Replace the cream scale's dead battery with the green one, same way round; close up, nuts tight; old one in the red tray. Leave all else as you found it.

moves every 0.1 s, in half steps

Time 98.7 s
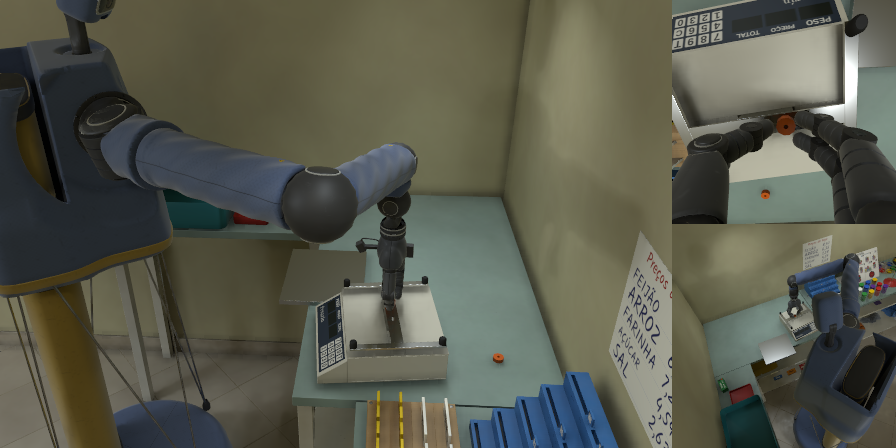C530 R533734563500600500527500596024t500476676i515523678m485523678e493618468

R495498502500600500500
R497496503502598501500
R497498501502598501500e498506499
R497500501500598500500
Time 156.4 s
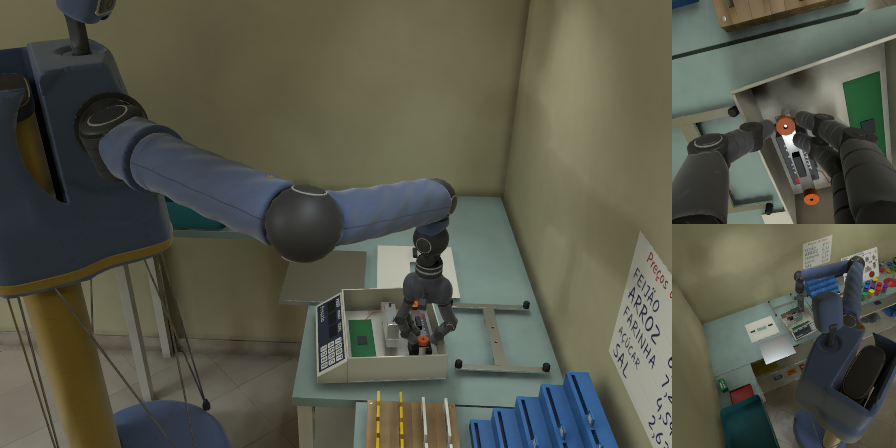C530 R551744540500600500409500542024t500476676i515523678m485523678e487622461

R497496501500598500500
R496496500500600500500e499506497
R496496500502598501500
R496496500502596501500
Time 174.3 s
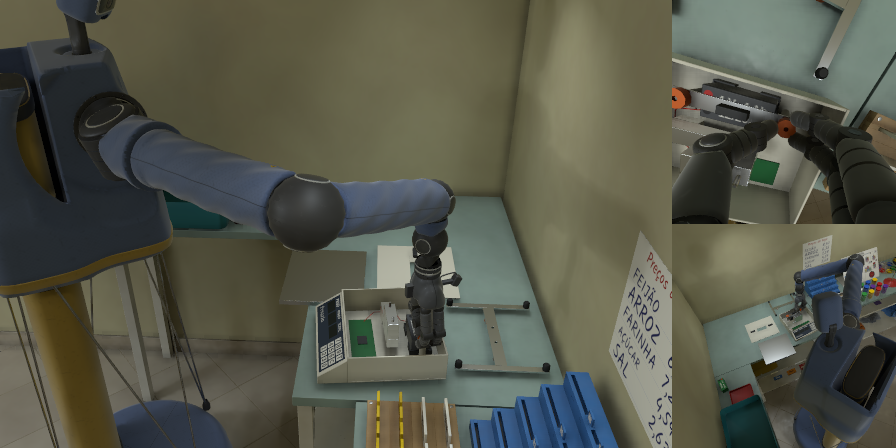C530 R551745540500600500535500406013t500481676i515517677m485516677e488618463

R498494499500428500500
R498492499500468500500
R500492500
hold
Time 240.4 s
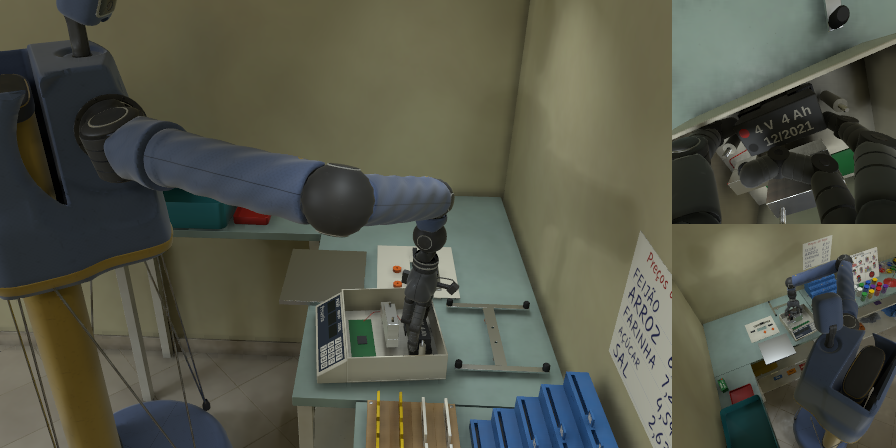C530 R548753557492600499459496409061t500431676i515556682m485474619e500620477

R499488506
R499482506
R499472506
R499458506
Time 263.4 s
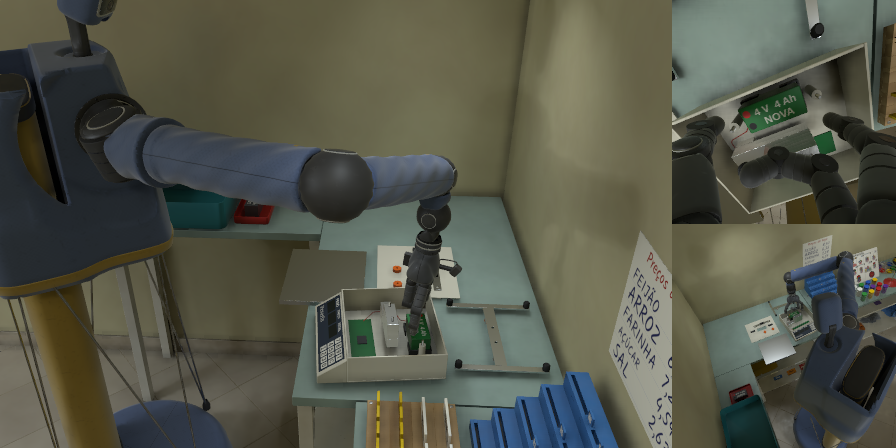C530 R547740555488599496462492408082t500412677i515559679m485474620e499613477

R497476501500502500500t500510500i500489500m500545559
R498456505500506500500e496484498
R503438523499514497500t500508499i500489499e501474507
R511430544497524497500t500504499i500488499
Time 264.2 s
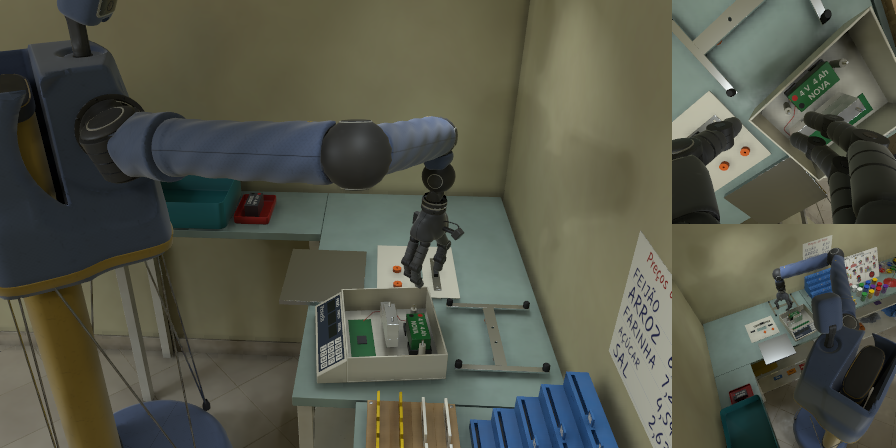C530 R555726580492600497428492431065t500438676i515532678m485519678e507606492

R536498616501550494500t500517500i500489500e549498593
R535500616499550493500t500513500i500489500e545506592
R535512614499548493500t500512500i500496500e543516595
R534528611501546494500t500512500i500496500e540522598
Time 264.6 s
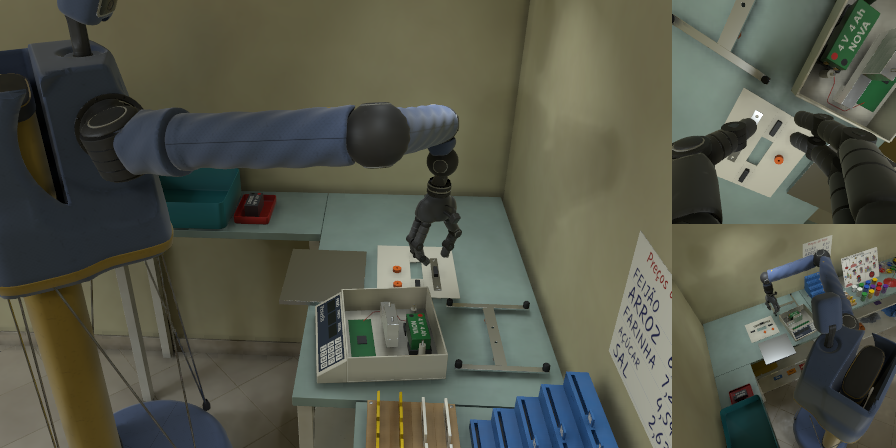C530 R563728604495600498408494461043t500455677i515522678m485519678e517606513

R531544603501544494500t500512500i500497500
R529550593501540494500t500512500
R524552580502534495500t500512500
R522552571502530495500t500512500
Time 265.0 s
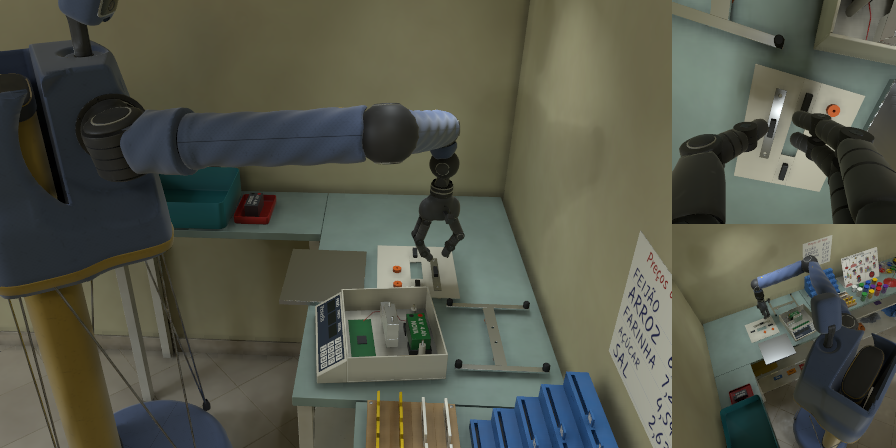C530 R569739624497600499401497488026t500470677i515519678m485519678e524613532

R518544558502526495500t500505500
R514538548502522495500t500502499i500497499m500497499
R509534530502518496500t500502500i500500501m500501500
R502532516502512496500t500503499i500499500m500498499
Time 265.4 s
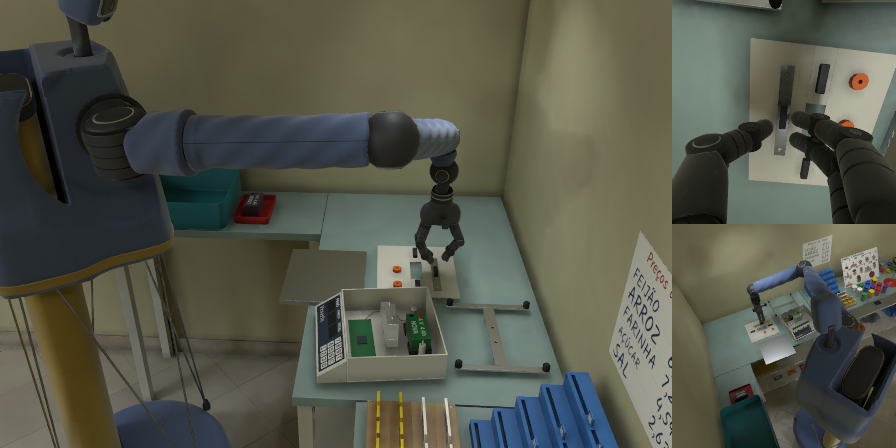C530 R572748633499600500400499504021t500475676i515518678m485518678e526621542

R499520506501508498500t500508498i500496499m500495498
Rt500512496i500491497m500491497
Rt500500501i500502500m500502501
Rt500497502
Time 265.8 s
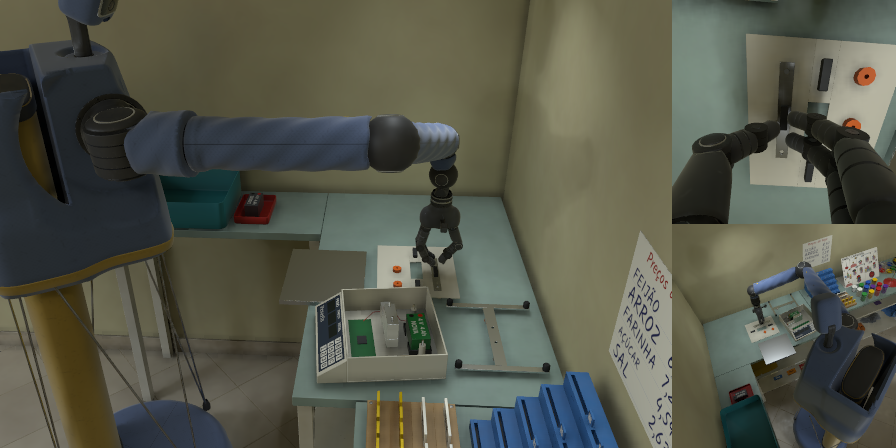C530 R572750633500600500400500506010t500482675i515515677m485515677e526623543

Ri500506502
Rm500503501
R498496499
Rm500501500
R498496499
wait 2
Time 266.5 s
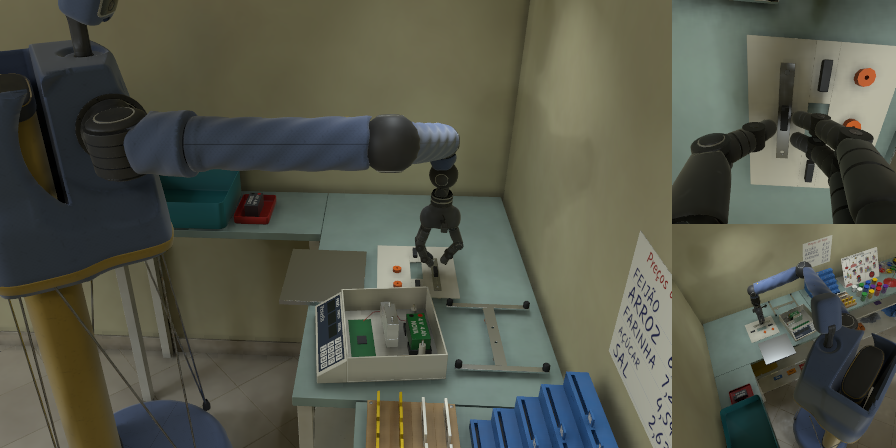C530 R572750633500600500400500506017t500479676i515519678m485519678e526623543

R497512501
R497526501
R497530501
R497526501e502516510
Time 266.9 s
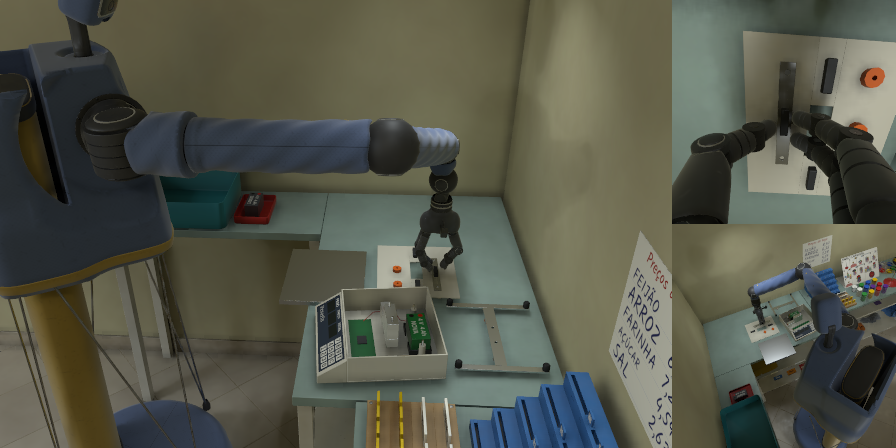C530 R573755633500600500400500506018t500479676i515519678m485519678e526626544

R497522501
R497514501
R496506500
hold
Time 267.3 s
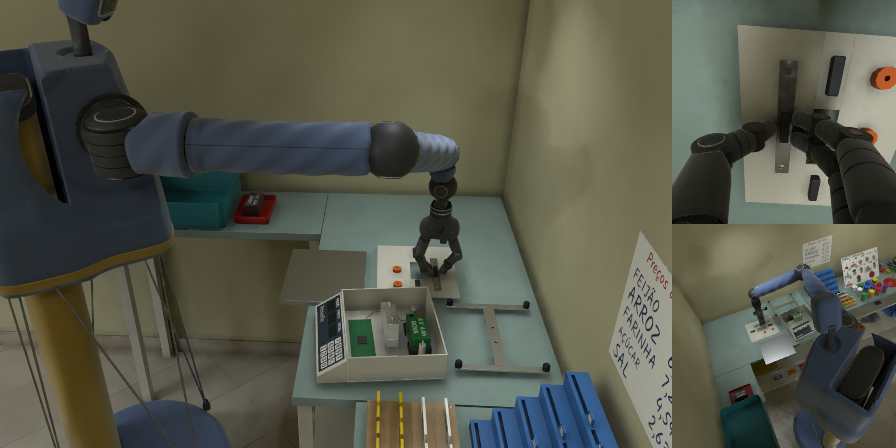C530 R572759633500600500400500506018t500479676i515519678m485519678e526627545

R497496501
hold
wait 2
Rt500504500i500495500m500495500
hold
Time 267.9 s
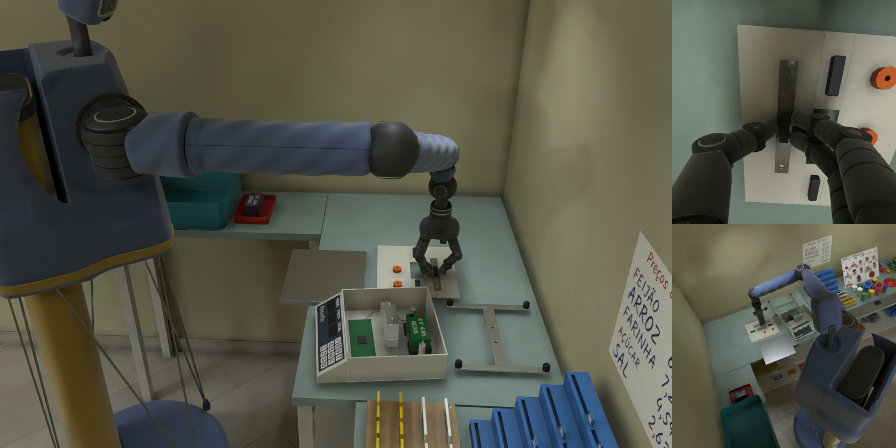C530 R572759633500600500400500506014t500481676i515517678m485517678e526627545

Rt500504500i500495500m500495500
Rt500504501i500494500m500495500
Rt500501500i500499499m500499499
Rt500505498i500496498m500496498
Rt500510495i500492496m500492496
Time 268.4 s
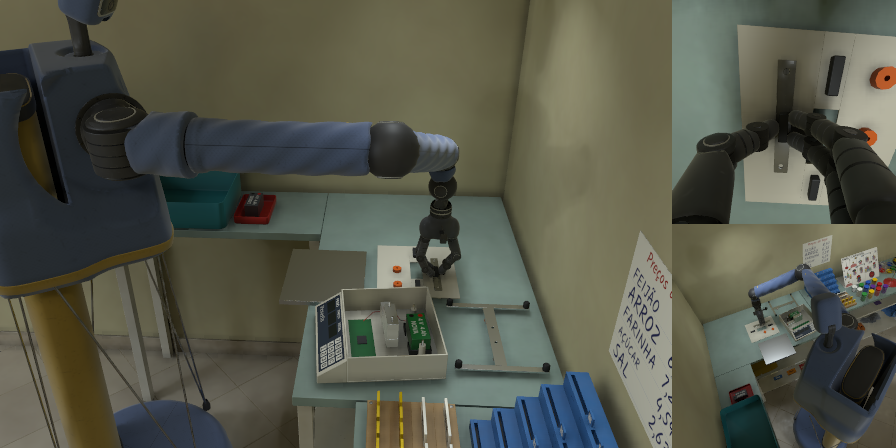C530 R572759633500600500400500506009t500483677i515514678m485515678e526627545

Rt500513494i500490496m500490496
R497486501
R497468501i500490496m500490496
R495442496501498498500
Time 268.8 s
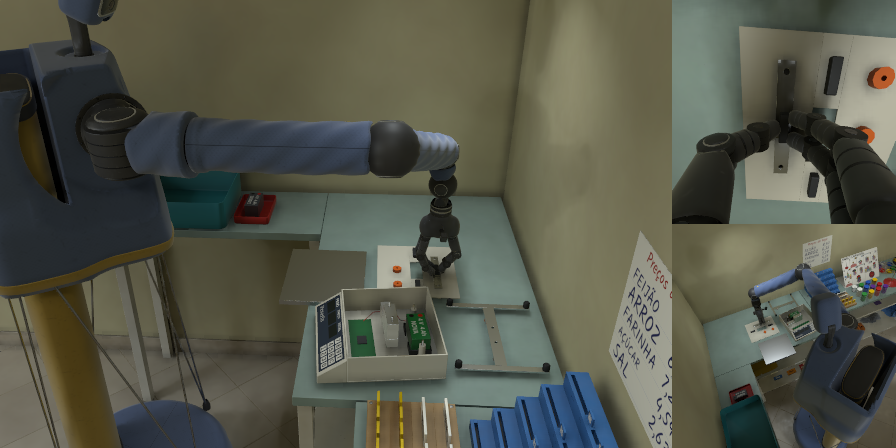C530 R572756633500600500400500506007t500484676i515514678m485514678e526626544

R492420483
R486404463500498500500e490450454
R479398443e484446441
R474410421499498502500e477454418
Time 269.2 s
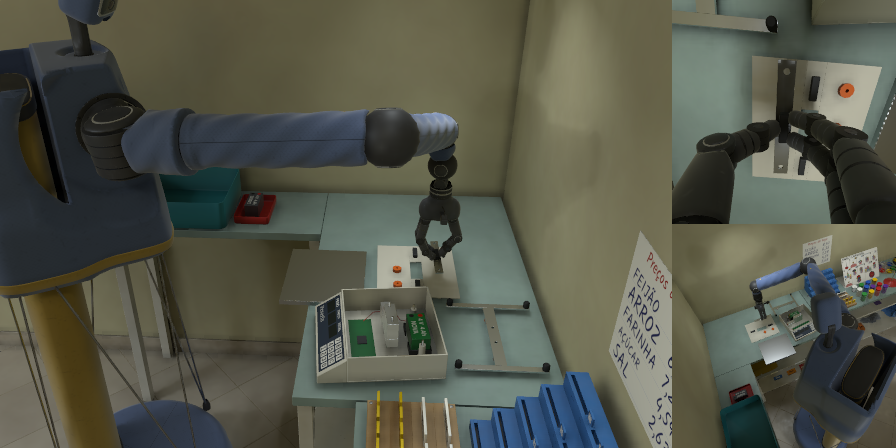C530 R570738625501600501400501504007t500484676i515514678m485514678e524615533

R467432400499496502500
R464456388
R463478381497496501500
R461492380497496501500
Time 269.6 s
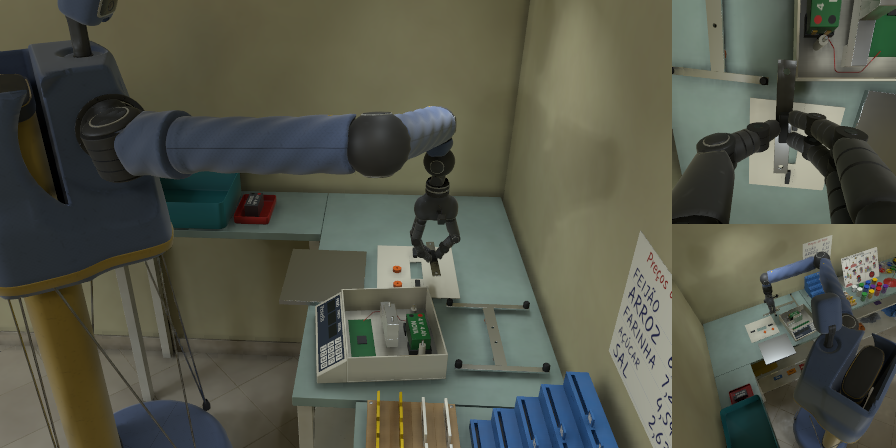C530 R564728602501600500400501502007t500484676i515514678m485514678e516611509

R459496379499496502500e450506391
R459496379499496502500e444506393
R460498382499496502500e443512401
R463500390497496501500e441518404
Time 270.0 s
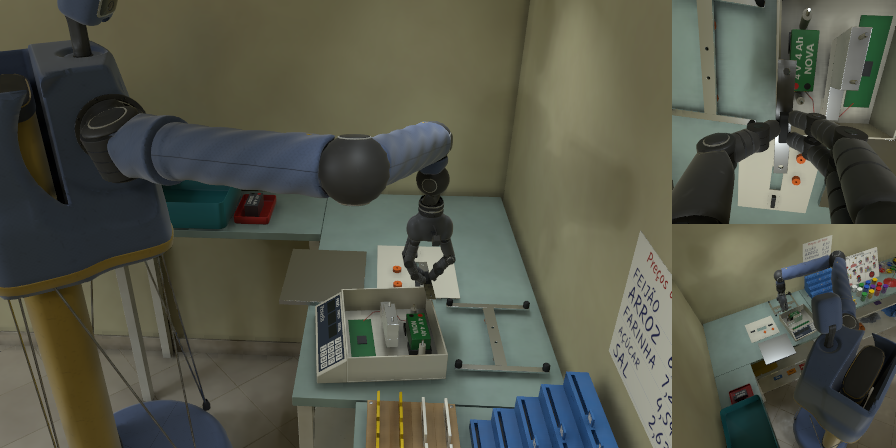C530 R556728577500600501400500499007t500484676i515514678m485514678e505612485

R468504403498496499500e447518422
R473516423
R480530445499498502500
R487542466499498502500
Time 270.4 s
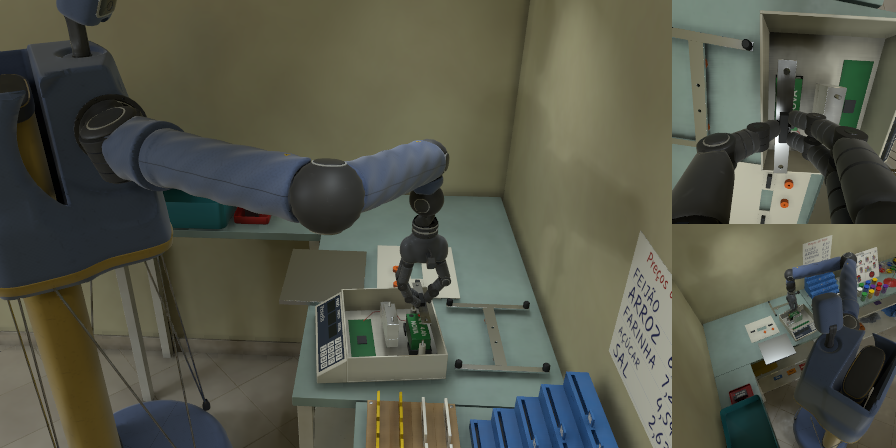C530 R551732559500600500400500496007t500484676i515514678m485514678e495616471

R495540487
R497530497
hold
hold
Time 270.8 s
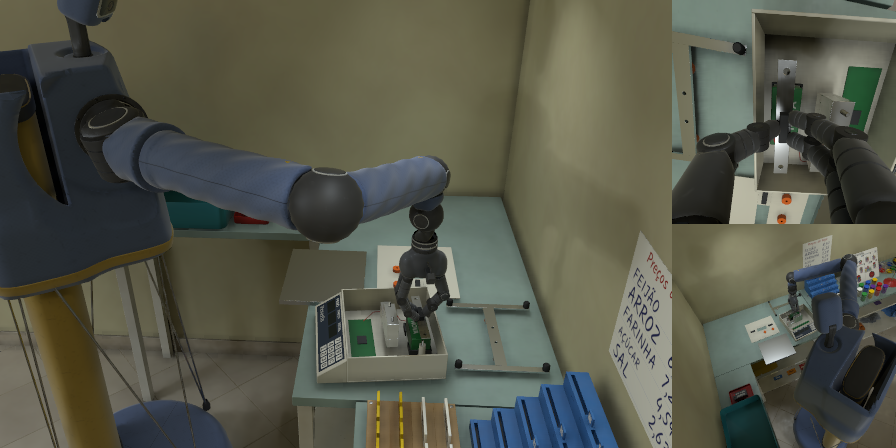C530 R551739557500600500400500496007t500484676i515514678m485514678e495619471

hold
hold
hold
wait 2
R494508504497500501500
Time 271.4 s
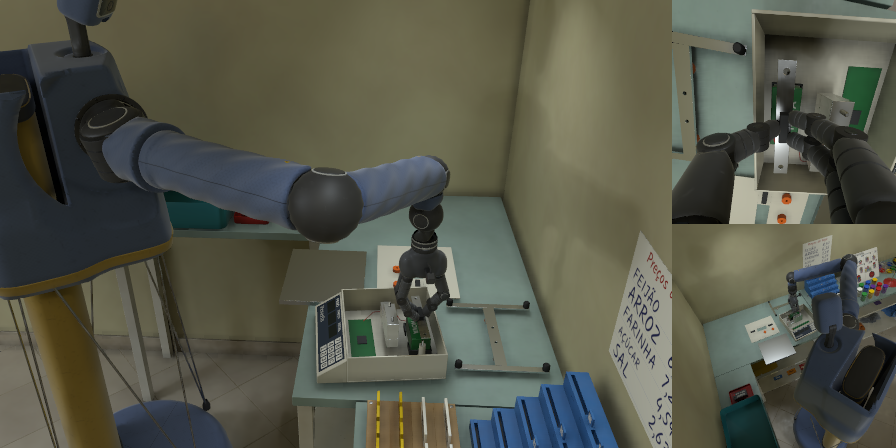C530 R551739557500600500400500496007t500484676i515514678m485514678e495619471

R491522505
R494526504
R497522501
R497516501500500500500
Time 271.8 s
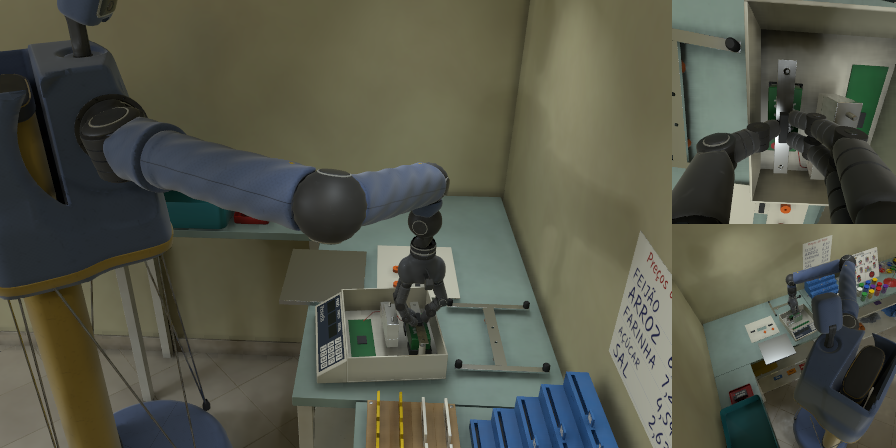C530 R550744558499600499400499496007t500484676i515514678m485514678e497620472

R496512500
R497504501
Re501496503
hold
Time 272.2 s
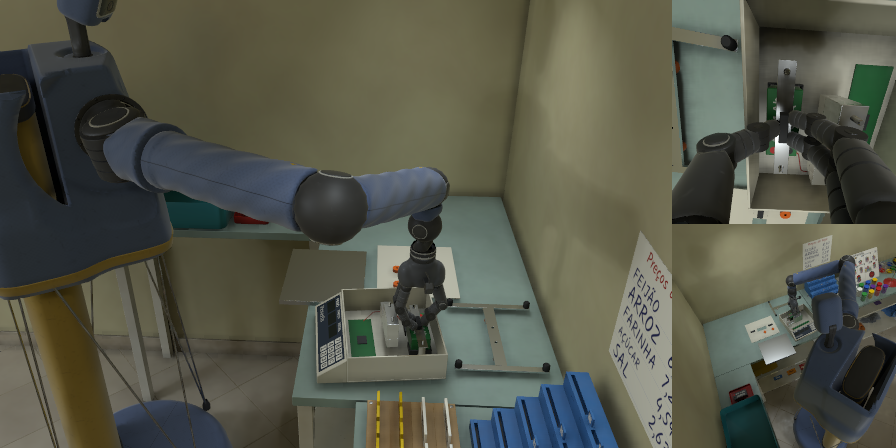C530 R550746557499600499400499496007t500484676i515514678m485514677e497621473

hold
Rt500509496i500492497m500493498
Rt500503499i500497499m500498499
Rt500499500i500501500m500501500
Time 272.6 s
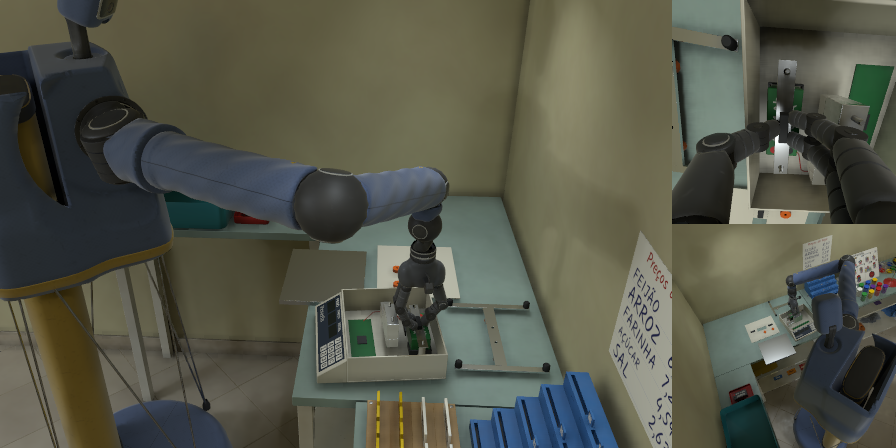C530 R550746558499600499400499496007t500484676i515514678m485514678e497620473

Rt500498500i500502500m500502500
Rt500497500i500503500m500503500
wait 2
Ri500502500m500502500
R497494501i500502500
